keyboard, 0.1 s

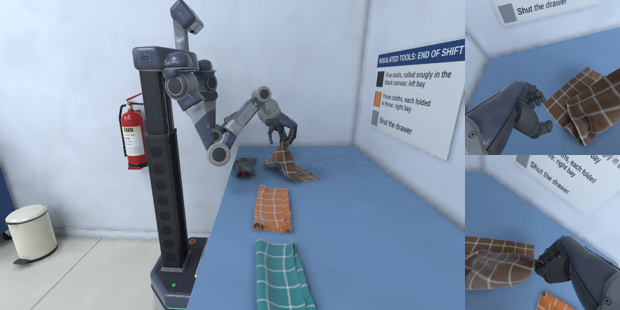R 230 276 1058, 0 99 11, 99 1 -11, 0, tips 17 40 124, 22 52 126, 4 48 126, -13 47 122, -27 49 109. L 233 347 1322, -8 90 -43, -100 -9 0, 41, tips 14 -19 124, 21 -75 125, 4 -75 125, -12 -75 121, -27 -77 109. Base. Camera 1282, -1 30 95, 100 4 0

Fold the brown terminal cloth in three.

R> d3 r12 s1 l1 L> r1 w2 k3 q1 l1 z5
